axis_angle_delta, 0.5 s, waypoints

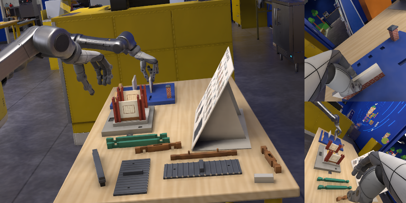R 556 -308 240, 16 23 -96, 55 79 28, 40, tips 14 23 134, 25 79 135, 6 79 136, -11 80 131. L 727 516 54, 0 0 -100, -100 7 0, 0, tips 16 -38 135, 18 -60 137, 7 -47 80, -11 -44 71. Base. Camera 724 -1599 536, 0 96 -27, 99 -3 -11

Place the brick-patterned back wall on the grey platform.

right position: 0.0 0.0 0.0; gripper: 4.0; thumb: 0.0 0.0 0.1; index: 0.0 0.0 0.0; middle: 0.0 0.1 0.0; ring: 0.0 0.0 0.0
left position: 0.0 0.0 1.2; thumb: 0.4 -3.2 -1.5; index: 0.6 3.1 -1.7; middle: 0.0 0.0 -0.6; ring: 0.0 0.0 -0.5
base: 0.0 0.0 0.0
